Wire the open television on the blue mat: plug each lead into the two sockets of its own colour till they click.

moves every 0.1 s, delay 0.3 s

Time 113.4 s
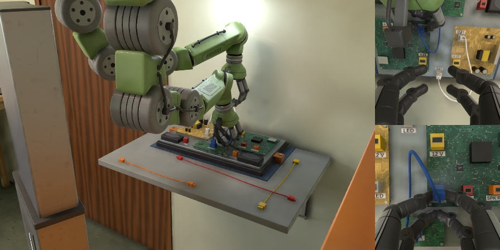C522 R539639553517595526584500446009t519490643i518515644m482504646r482495645e496575467 L544609580499600501415498552032t518524646i518476646m482476646r482524646e479562544

R503504497
R500504497
R497504499
R494504501
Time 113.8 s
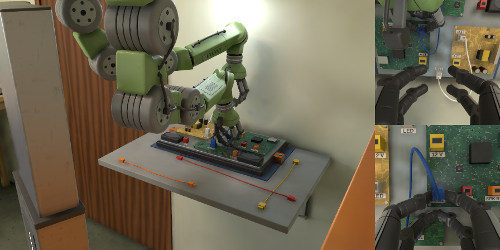C522 R540639553516595526584500446009t519489644i518514644m482504646r482495645e496574467 L544609580499600501415498552032t518524646i518476646m482476646r482524646e478562544

R497505501
R501506500
R501508499
R501510500
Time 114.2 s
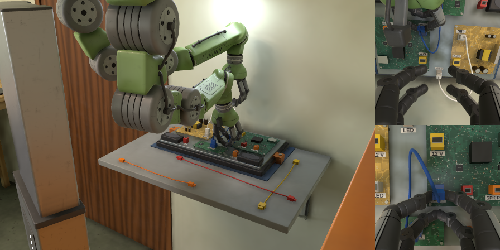C522 R539639553516595525584500446009t519489643i518515645m482504646r482495645e496574467 L545609580499600501415498552032t518524646i518476646m482476646r482524646e479562544

R501512500
R501513499
R501514499
R500514499
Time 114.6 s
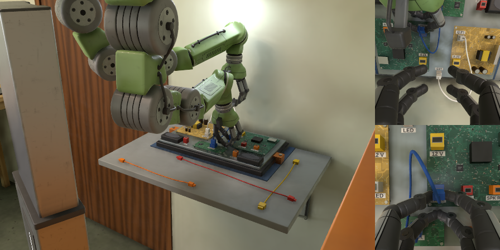C522 R539639553517595526584500446009t519490643i518515644m482504646r482495645e496575467 L544609580499600501415499552032t518524646i518476646m482476646r482524646e478562544

hold
hold
L492496502500497499500
L482491504499494499500
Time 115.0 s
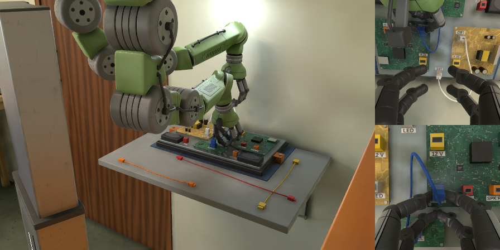C522 R539640553517595527584500446009t519490643i518515644m482504646r482495645e496575467 L544609580499600501415498552032t518524646i518476646m482476646r482524646e479561544

L470490506499490499500
L462492507499488500500e472506496
Re502501504 L457495507499488501500e469503494
R500513499 L457497507499489501500
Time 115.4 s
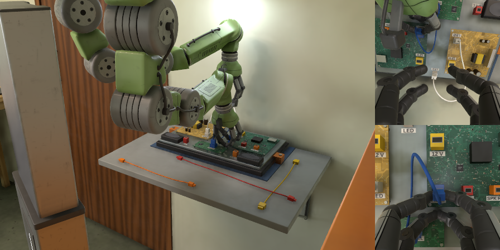C522 R539640553517595527584500446009t519490643i518515644m482504646r482495645e496575467 L539606580500600501412500547032t518524646i518476646m482476646r482524646e475562544

R501510499 L462499506499490501500
R501507499t500537473i500447454 L468499505499492501500
R501505500 L476498504500495501500
R500503500497500501500 L483499503500497501500
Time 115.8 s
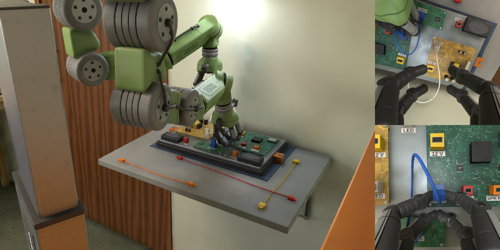C522 R539640553517595527584500446009t519490643i518515644m482504646r482495645e496575467 L521604583501600500405501531032t518524646i518476646m482476646r482524646e462564541

R501502500495500503500 L492500501
R501502501492500505500
R501502501490500506500e507493514 Le499490499
R502502501488500507500 L500500500
